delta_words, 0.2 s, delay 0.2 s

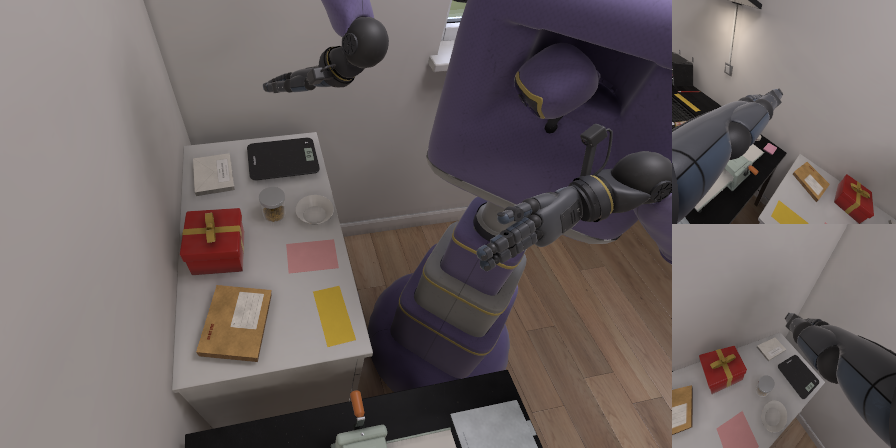R -62 479 629, -23 96 -19, -63 0 77, 27, tips 51 88 63, 26 130 84, 7 130 84. L 233 450 374, -78 49 39, 47 5 88, 26, tips 51 -88 63, 26 -130 84, 7 -130 84. Camera 1721, 2 79 62, 100 -3 0

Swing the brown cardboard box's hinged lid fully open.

R left 20 up 22 near 32 tipaway 3 ccw 11 tipright 3 open 1i500500500m500500500 L left 35 down 1 away 2 tipnear 12 cw 11 tipright 4 open 1t500500500i500500500m500500500
